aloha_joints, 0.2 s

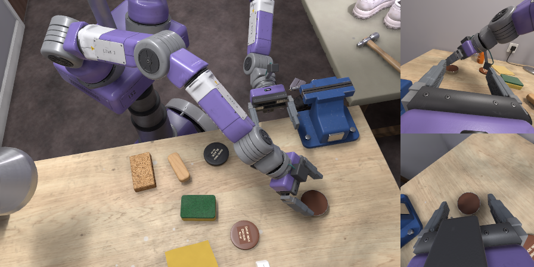R joints -19 78 -46 52 -107 -25 121, 768 -98 75, 68 18 -71, 26 -97 0, 94. L joints 40 76 46 101 115 32 -27, 607 -3 128, 71 -71 0, -71 -71 0, 94. Torso joints 287. Camera 801 -473 920, -38 36 -85, 79 60 -10
[0.699, 1.334, 0.810, 1.770, 2.014, 0.552, -0.478, 1.00, -0.333, 1.365, -0.797, 0.909, -1.868, -0.428, 2.108, 1.00, 0.287]

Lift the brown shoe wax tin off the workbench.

[0.698, 1.335, 0.810, 1.767, 2.013, 0.551, -0.476, 1.00, -0.307, 1.424, -0.808, 0.837, -1.870, -0.429, 2.141, 1.00, 0.287]
